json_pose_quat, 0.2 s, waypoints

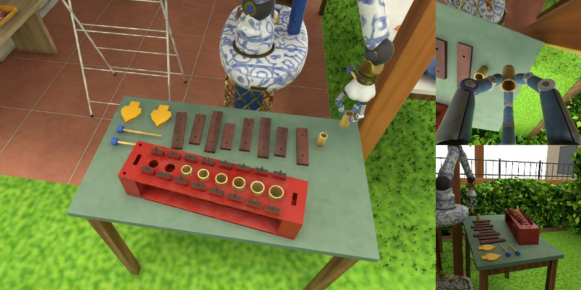R 299 356 128, 0 0 -100, 21 98 1, 25, tips 0 -19 146, 17 10 146, -18 11 146. Base. Camera 1091 16 901, -60 -9 -79, -15 99 0
{"arm": {"position": [0.299, 0.356, 0.128], "rotation": [0.001, 0.105, 0.994, 0.003], "gripper": 0.025, "thumb": [0.000, -0.019, 0.146], "index": [0.017, 0.010, 0.146], "middle": [-0.018, 0.011, 0.146]}, "base": [0.000, 0.000, 0.000]}

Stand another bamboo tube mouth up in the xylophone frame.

{"arm": {"position": [0.322, 0.314, 0.150], "rotation": [0.001, 0.102, 0.995, 0.001], "gripper": 0.010, "thumb": [0.000, -0.010, 0.143], "index": [0.005, 0.003, 0.141], "middle": [-0.006, 0.004, 0.141]}}
